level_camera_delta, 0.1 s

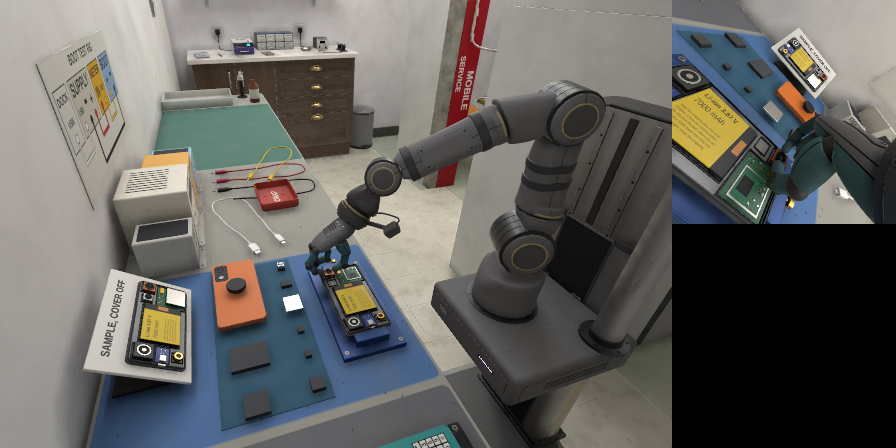R -12 474 561, 0 100 0, -96 0 -29, 7, tips 15 24 91, 15 52 92, 5 37 55. Base. Camera 503, 1 54 84, 100 -1 0

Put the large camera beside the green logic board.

R501503501500501500493t501504499i501496498m500500500 B500500500
